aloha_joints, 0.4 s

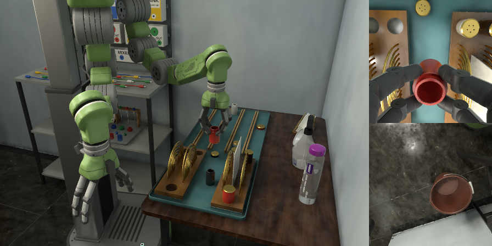R joints 70 -32 84 62 116 152 -15, 202 -536 154, 0 0 -100, 48 88 0, 126, tips 18 -74 147, 18 74 147, -18 74 147, -18 -74 147. L joints -43 20 38 59 108 161 -39, 457 -148 175, 1 0 -100, 98 -18 1, 16, tips 19 15 146, 18 -16 146, -18 -16 146, -18 15 147. Torso joints 660. Base. Camera 511 -1138 698, -14 88 -45, 99 16 -1
[-0.744, 0.356, 0.669, 1.028, 1.888, 2.809, -0.684, 0.12, 0.019, 0.015, 0.146, 0.018, -0.016, 0.146, -0.018, -0.016, 0.146, -0.018, 0.015, 0.147, 1.227, -0.557, 1.465, 1.087, 2.026, 2.660, -0.269, 1.00, 0.018, -0.074, 0.147, 0.018, 0.074, 0.147, -0.018, 0.074, 0.147, -0.018, -0.074, 0.147, 0.660, 0.000, 0.000, 0.000]

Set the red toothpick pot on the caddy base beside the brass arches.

[-0.930, 0.456, 0.590, 1.012, 1.870, 2.834, -0.519, 0.01, 0.019, 0.009, 0.143, 0.018, -0.005, 0.142, -0.018, -0.005, 0.142, -0.018, 0.002, 0.141, 1.227, -0.558, 1.465, 1.088, 2.027, 2.660, -0.269, 1.00, 0.018, -0.074, 0.147, 0.018, 0.074, 0.147, -0.018, 0.074, 0.147, -0.018, -0.074, 0.147, 0.660, 0.000, 0.000, 0.000]
